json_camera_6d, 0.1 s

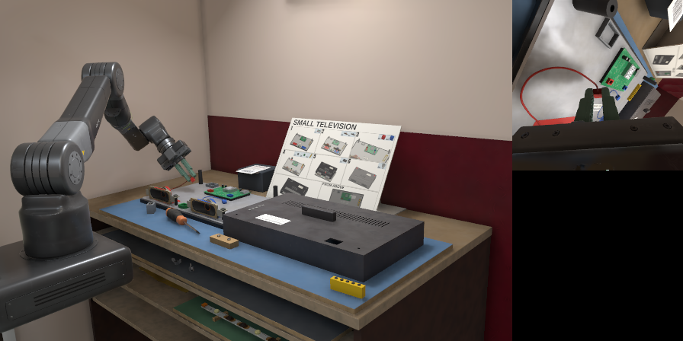R -228 20 1709, 62 76 -21, 76 -65 -9, 12. Base. Camera 482, -4 -97 -23
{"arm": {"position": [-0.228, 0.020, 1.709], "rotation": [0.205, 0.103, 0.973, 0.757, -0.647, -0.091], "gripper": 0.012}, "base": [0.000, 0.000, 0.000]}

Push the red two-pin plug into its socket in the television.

{"arm": {"position": [-0.215, 0.014, 1.700], "rotation": [0.226, -0.155, 0.962, 0.548, -0.796, -0.257], "gripper": 0.000}, "base": [0.000, 0.000, 0.000]}
